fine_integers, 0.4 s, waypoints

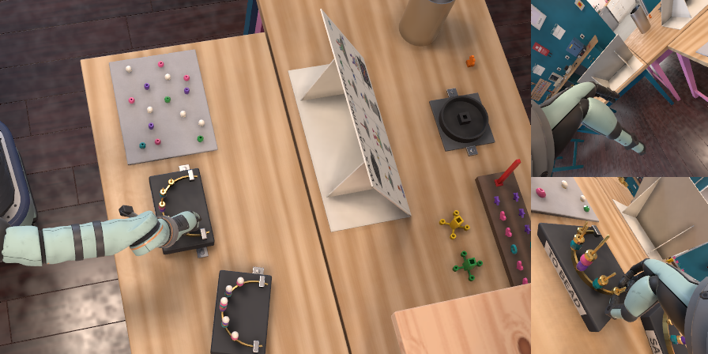R 545 -565 37, 0 0 -100, 98 22 0, 11, tips 15 23 90, 14 55 92, 6 36 61. L 513 225 315, 0 0 -100, -100 0 0, 81, tips 13 10 103, 18 -89 104, 3 -90 105. Base. Camera 340 -1145 1874, 21 32 -92, 93 -34 9
54517,-56468,3714,-19602,-24529,11,1072,1465,2258,9043,1443,5535,9150,561,3645,6060,51318,22491,31455,22213,-22205,-39,8060,1279,1034,10331,1778,-8904,10425,344,-8953,10525,0,0,0

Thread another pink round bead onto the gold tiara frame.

54505,-56501,7983,-19610,-24539,27,1138,1462,2259,9054,1409,5577,9144,561,3654,6139,51302,22494,31458,22204,-22198,-23,8060,1279,1034,10331,1778,-8904,10425,344,-8954,10525,0,0,0
